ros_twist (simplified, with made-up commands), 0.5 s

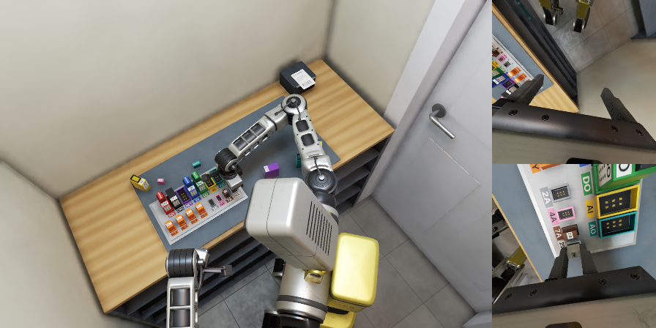R 363 -273 62, 1 0 -100, 72 -70 1, 23. L 318 126 328, 0 0 -100, 0 100 0, 110. Base. Camera 97 259 1301, 17 -45 -88, -97 -24 -6

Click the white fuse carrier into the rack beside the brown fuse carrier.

right_twist: {linear: {x: 0.000, y: 0.001, z: -0.054}, angular: {x: 0.00, y: 0.00, z: 0.00}}
right_gripper: {position: 0.014}
left_twist: {linear: {x: 0.000, y: 0.000, z: 0.000}, angular: {x: 0.00, y: 0.00, z: 0.00}}
left_gripper: {position: 0.110}
cmd_vel: {linear: {x: 0.000, y: 0.000}, angular: {z: 0.000}}
